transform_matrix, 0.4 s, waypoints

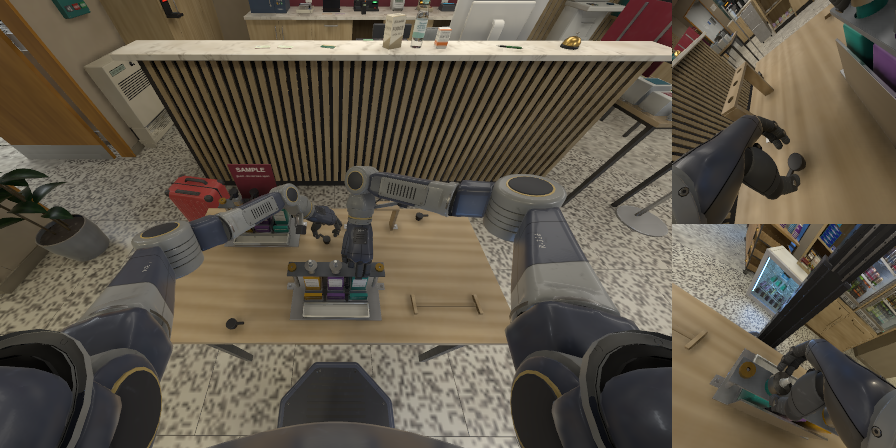R 403 -69 157, -1 1 -100, -100 6 1, 36, tips 15 21 124, 24 72 125, 6 72 125, -10 41 60, -21 40 55. L 581 36 53, 0 0 -100, -25 97 0, 48, tips 15 -15 124, 24 -78 126, 7 -78 126, -10 -40 66, -21 -39 59. Base. Head 0 52. Camera 111 1 720, 61 0 -79, 0 -100 0
right matrix: -0.059 -0.998 -0.007 0.403 -0.998 0.059 0.010 -0.069 -0.010 0.007 -1.000 0.157; gripper: 0.036; thumb: 0.015 0.021 0.124; index: 0.024 0.072 0.125; middle: 0.006 0.072 0.125; ring: -0.010 0.041 0.060; little: -0.021 0.040 0.055
left matrix: -0.967 -0.255 0.003 0.581 -0.255 0.967 0.002 0.036 -0.003 0.001 -1.000 0.053; gripper: 0.048; thumb: 0.015 -0.015 0.124; index: 0.024 -0.078 0.126; middle: 0.007 -0.078 0.126; ring: -0.010 -0.040 0.066; little: -0.021 -0.039 0.059
base: 0.000 0.000 0.000
head: 0.001 0.907

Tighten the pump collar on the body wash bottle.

right matrix: -0.003 -1.000 0.002 0.405 -1.000 0.003 0.001 -0.070 -0.001 -0.002 -1.000 0.156; thumb: 0.016 0.020 0.124; ring: -0.010 0.041 0.065; little: -0.021 0.039 0.059
left matrix: -0.967 -0.255 0.003 0.581 -0.255 0.967 0.003 0.036 -0.003 0.002 -1.000 0.053; index: 0.024 -0.079 0.126; ring: -0.010 -0.041 0.065
